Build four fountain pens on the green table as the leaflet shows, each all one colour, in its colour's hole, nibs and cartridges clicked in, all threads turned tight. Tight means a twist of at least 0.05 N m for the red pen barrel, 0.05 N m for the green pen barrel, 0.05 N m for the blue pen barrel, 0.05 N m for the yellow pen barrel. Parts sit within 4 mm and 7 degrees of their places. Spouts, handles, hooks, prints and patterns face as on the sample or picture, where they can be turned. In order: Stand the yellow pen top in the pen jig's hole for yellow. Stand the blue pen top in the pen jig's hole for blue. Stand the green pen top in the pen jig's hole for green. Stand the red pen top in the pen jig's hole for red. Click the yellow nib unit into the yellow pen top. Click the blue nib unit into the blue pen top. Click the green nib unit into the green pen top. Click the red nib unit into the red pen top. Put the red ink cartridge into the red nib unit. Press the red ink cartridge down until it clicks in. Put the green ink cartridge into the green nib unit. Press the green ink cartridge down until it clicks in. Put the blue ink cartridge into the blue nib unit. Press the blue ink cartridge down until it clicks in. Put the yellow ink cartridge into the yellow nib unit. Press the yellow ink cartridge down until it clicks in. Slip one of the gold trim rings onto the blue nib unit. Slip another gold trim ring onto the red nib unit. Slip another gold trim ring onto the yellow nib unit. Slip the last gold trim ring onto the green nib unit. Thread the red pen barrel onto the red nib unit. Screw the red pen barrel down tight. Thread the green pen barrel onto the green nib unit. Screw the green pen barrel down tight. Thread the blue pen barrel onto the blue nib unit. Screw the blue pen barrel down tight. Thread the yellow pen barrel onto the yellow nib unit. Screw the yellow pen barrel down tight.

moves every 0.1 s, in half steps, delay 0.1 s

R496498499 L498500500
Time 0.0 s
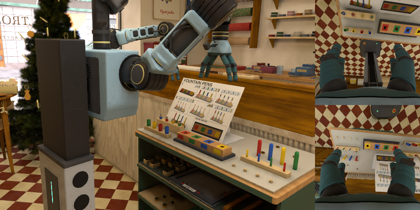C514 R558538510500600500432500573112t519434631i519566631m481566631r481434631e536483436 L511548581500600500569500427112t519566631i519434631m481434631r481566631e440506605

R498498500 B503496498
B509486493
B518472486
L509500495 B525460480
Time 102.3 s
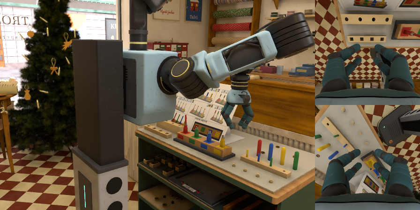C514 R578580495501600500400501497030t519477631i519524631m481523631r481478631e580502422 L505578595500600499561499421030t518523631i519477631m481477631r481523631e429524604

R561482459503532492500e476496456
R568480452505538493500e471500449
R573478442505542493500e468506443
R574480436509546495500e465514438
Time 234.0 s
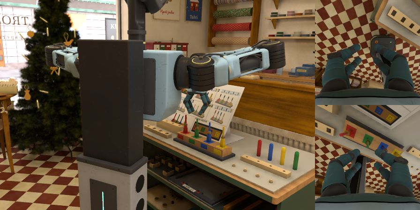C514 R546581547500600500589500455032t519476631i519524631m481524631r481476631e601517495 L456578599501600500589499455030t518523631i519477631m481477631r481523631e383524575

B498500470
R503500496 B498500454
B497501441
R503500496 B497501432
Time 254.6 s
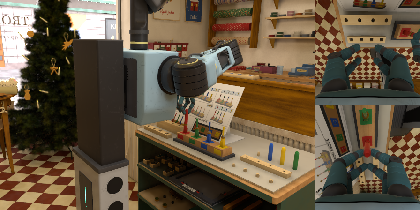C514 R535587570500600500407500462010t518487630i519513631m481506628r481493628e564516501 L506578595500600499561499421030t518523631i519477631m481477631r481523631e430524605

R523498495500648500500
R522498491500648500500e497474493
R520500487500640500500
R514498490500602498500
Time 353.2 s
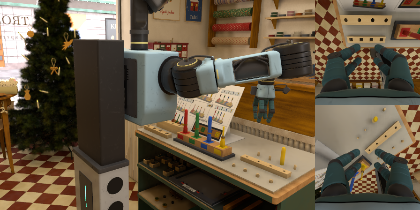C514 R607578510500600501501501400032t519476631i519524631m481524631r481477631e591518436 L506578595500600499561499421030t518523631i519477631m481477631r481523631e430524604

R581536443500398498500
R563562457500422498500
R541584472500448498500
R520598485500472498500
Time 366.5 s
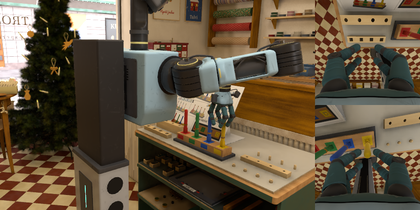C514 R567587518500600500567500426024t519479631i519520631m481520631r481480631e592518447 L506578595500600499561499421030t518523631i519477631m481477631r481523631e430524604

R520498487500348500500e503512480
R522498491500350500500e503512482
R523498495500350500500e501510490
R522500501500350500500e500506498
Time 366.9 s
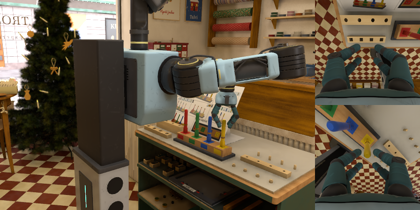C514 R571587517500600500600500504024t519479631i519520631m481520631r481480631e592520444 L506578595500600499561499421030t518523631i519477631m481477631r481523631e430524604

R521500507500348500500
R519500511500348500500
R516500515500348500500
R511498518500348500500
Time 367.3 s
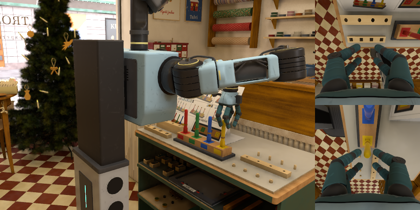C514 R574587519500600500561500580024t519479631i519520631m481520631r481480631e592522445 L506578595500600499561499421030t518523631i519477631m481477631r481523631e430525604

R507500519500356500500e501504520
R504498515500398500500
R501500508500444500500
hold
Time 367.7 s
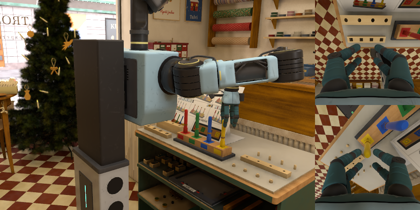C514 R576587522500600500499500600024t519479631i519520631m481520631r481480631e592522448 L506578595500600499561499421030t518523631i519477631m481477631r481523631e430524604

R498500498
hold
hold
R498498498502496500500t500506500i500494500m500495500r500506500
R498498500502492500500
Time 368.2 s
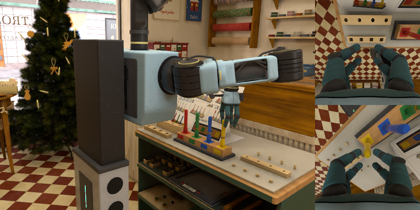C514 R575587522500600500497500600023t519480631i519519631m481519631r481481631e592522448 L506578595500600499561499421030t518523631i519477631m481477631r481523631e430524604

Rt500506500i500494500m500495500
R500500498500498500500t500503499i500496499m500496499r500504499
R501500496500508500500t500506498i500491497m500492497r500508497
R499500494500524500500t500509496i500487494m500488495r500512495
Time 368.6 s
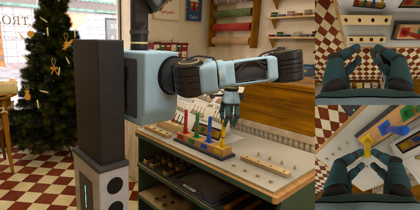C514 R575587522500600500495500600013t519486631i519514631m481513630r481487630e593522448 L506578595500600499561499421030t518523631i519477631m481477631r481523631e430524604

R498498488500564500500i500487494m500489495r500511495
R495498481500604500500t500509497i500487495m500492497r500508497
R491498478500632500500t500508497e498490488
R487500478500644500500
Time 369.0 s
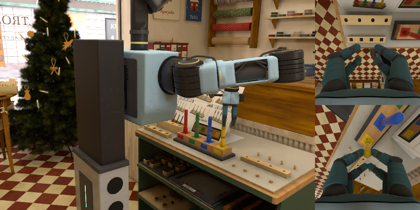C514 R575587520500600500542500591011t519487631i519514631m481506628r481494628e592522446 L506578595500600499561499421030t518523631i519477631m481477631r481523631e430524604

R483500481500648500500
R480500485500650500500
R477498489500648500500
R477498494500648500500e499492504
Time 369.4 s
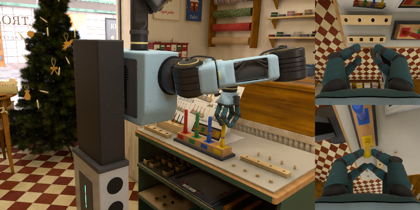C514 R572587517500600500593500537010t519487631i519513631m481506628r481494628e592521444 L506578595500600499561499421030t518523631i519477631m481477631r481523631e430524604

R476498498500648500500e499488510
R475500504500650500500e497484518
R478500509500650500500e497486522
R480500513500650500500
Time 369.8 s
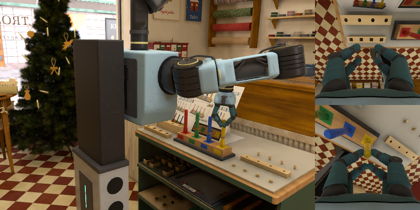C514 R568587518500600500583500444010t519487631i519513631m481506628r481494628e592519446 L506578595500600499561499421030t518523631i519477631m481477631r481523631e430524604

R485498516500648500500
R489500519500648500500
R495500519500648500500e496488528
R499500522500650500500
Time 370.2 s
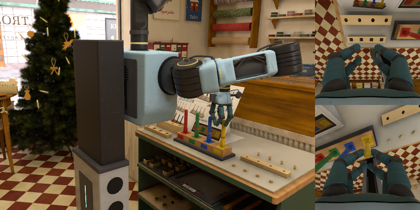C514 R566587521500600500512500401010t519487631i519513631m481506628r481494628e591517451 L506578595500600499561499421030t518523631i519477631m481477631r481523631e430524604

R503498521500650500500
R507498519502648500500
R514498516500648498500
R516500513500648498500e496488512
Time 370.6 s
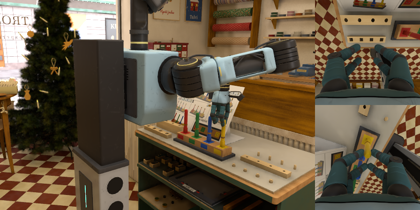C514 R567587525500600500432500427010t519487631i519513631m481506628r481494628e591516454 L506578595500600499561499421030t518523631i519477631m481477631r481523631e430524604

R519500509500650500500e495486509
R522500503500650500500
R522498499500648500500
R523498493500648500500
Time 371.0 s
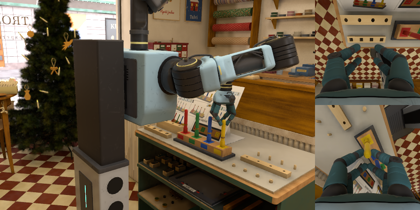C514 R571587526500600500400500505010t519487631i519513631m481506628r481494628e590514454 L506578595500600499561499421030t518523631i519477631m481477631r481523631e430524604

R522498489500648500500
R518500487500642500500e498486490
R512500488500600500500
R505500493500554498500
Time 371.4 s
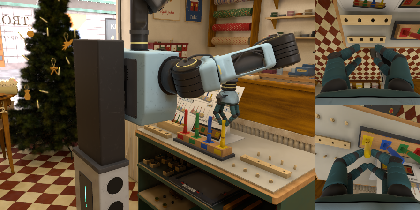C514 R574587525499600500434500575010t519487631i519513631m481506628r481494628e590512452 L506578595500600499561499421030t518523631i519477631m481477631r481523631e430524604

hold
hold
R500498498500500500500
hold
R498498498500502500500t500504499i500493498m500497499r500502499
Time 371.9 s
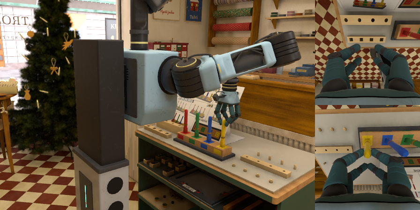C514 R575587525500600500440500580010t519487631i519513631m481506628r481494628e590511452 L506578595500600499561499421030t518523631i519477631m481477631r481523631e430524604

R499500496500506500500t500500499i500499500m500501500r500501500
Rt500498500i500502500m500502500r500498500
R500500498500500500500t500496500i500504500m500504500r500496500
R496498501500468500500t500494500i500506500m500507501r500491501
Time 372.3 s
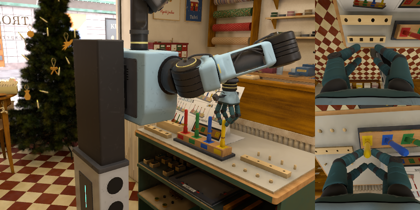C514 R575587524500600500442500581015t519484631i519516631m481509628r481492628e590511452 L506578595500600499561499421030t518523631i519477631m481477631r481523631e430524604

R489498506500422500500m500509502r500490502
R482498509500382500500t500497500i500503500m500508502r500491502
R478498509500360500500m500506502
R477500505500352500500m500504501r500496501
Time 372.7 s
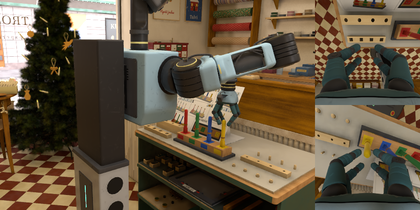C514 R572587526500600500408500538024t519480631i519520631m481517630r481482630e590513454 L506578595500600499561499421030t518523631i519477631m481477631r481523631e430524604

R476498498500350500500e501508506
R477500492500350500500e502506502
R477498489500350500500e502508498
R480500485500350500500m500501500e503508494
